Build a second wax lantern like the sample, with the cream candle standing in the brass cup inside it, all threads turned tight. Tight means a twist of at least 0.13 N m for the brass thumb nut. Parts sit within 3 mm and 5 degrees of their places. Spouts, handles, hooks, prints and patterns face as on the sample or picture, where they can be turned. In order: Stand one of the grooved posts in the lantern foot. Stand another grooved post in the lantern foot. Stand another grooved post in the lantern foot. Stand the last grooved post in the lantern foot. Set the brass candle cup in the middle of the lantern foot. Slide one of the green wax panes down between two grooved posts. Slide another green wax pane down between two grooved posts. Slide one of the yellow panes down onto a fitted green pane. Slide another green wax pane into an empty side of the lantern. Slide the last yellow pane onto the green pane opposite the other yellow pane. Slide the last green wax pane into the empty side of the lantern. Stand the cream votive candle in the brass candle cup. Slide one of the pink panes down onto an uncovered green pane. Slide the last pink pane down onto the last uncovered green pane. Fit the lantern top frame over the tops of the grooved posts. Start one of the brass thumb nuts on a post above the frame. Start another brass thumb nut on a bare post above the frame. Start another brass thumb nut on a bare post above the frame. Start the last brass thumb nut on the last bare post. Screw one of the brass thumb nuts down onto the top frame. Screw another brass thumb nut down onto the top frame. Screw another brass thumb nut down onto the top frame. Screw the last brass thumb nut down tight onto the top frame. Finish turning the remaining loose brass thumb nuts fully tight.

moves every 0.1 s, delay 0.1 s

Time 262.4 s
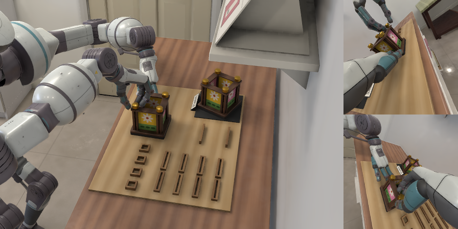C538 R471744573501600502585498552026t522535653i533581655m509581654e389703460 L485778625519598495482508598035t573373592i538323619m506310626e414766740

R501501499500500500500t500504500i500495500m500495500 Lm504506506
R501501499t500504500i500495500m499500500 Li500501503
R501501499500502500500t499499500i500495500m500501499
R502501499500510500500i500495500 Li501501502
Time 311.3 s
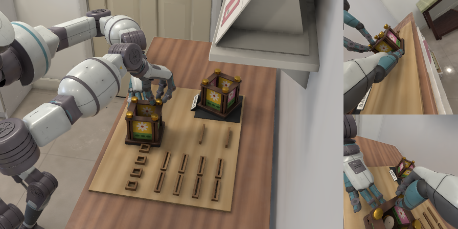C538 R491744579502600503589497546014t520537655i534566655m510577657e401703472 L477778614519598497480507598037t575373592i538323619m506310626e419755741

R502505499499512500500t503520495i499494498m499487495
R502505499499512500500t505529491i498491496m498482492 Lm503507508
R502505498500513500500t506535488i497488495m498479491e500489505
R503505498500513500500i497490496e500489505 Lm503507507
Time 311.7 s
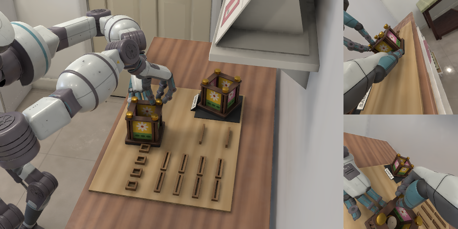C538 R491744580501600502595498531013t517537655i534563654m510579658e401700475 L477778614519598497480507598037t576373592i538322619m506310626e419755741

R503504498500513500500e501492505 Lm503506506
R503504497500513500500e501491506 Li502506505m503506507
R503504497500513500500 Lm503507507
R503504497500512500500 Lm503507508
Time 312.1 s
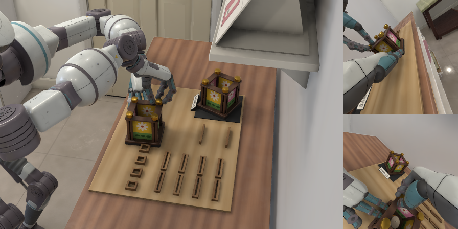C538 R491744580501600502599498514012t514538655i533560653m510580658e401695477 L477778614519598497480506598037t576373592i538322619m506310625e420755741

R503504496500512499500 Li502507507m503507507
R503504496500513500500 Lm503507508
R503504496499514500500
R503504496499513500500 Lm503508508
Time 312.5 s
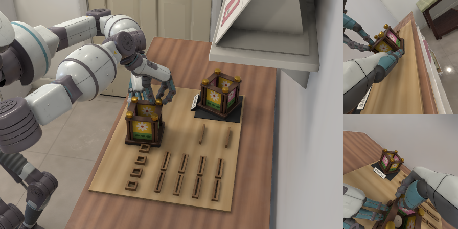C538 R491744580502600502600498498011t512539654i532559653m511581658e403692480 L477778614519598498480506598037t576373592i538323619m506310625e420754741

R503504496500513500500 Li502507508m503507507
R503504495500513500500e503490511 Lm503508508
R503503495500513500500e503489512
R503503495499514500500e504493511
